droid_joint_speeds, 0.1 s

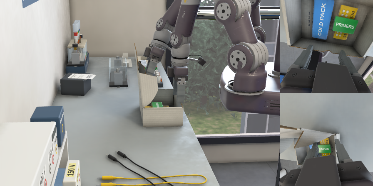R joints -14 10 36 100 58 26 -58, 447 -10 129, 23 44 -87, 38 -86 -33, 50. L joints -30 26 0 137 -1 17 50, 305 49 84, 1 0 -100, 34 -94 0, 79. Torso joints 662. Base. Camera 42 1476 575, 27 -91 -32, -96 -28 0

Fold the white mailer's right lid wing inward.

[-0.04, 0.32, -0.13, -0.26, -0.13, 0.02, 0.18, 0.47, 0.00, 0.00, 0.00, 0.00, 0.00, 0.00, 0.00, 0.16, 0.000, 0.000, 0.000, 0.00]
